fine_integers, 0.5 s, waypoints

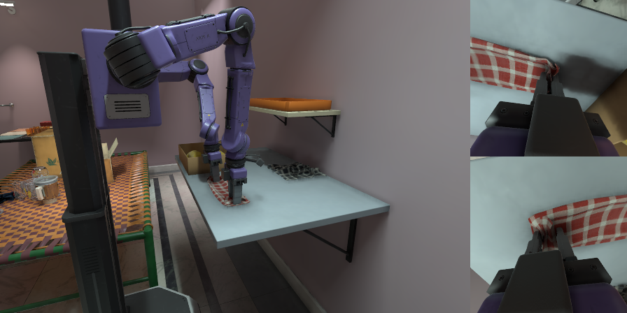R 359 -134 815, 0 6 -100, 0 100 6, 33. L 356 81 817, 8 -4 -100, -1 100 -4, 11. Base. Camera 57 -903 1191, 36 90 -26, 93 -37 -1
35892,-13420,81535,-26,31387,1005,3280,35575,8105,81704,-102,30576,-567,1071,0,0,0

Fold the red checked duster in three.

35979,-12641,81540,-15,31362,1384,1908,35607,8121,81501,-104,30591,-527,561,4,0,-1
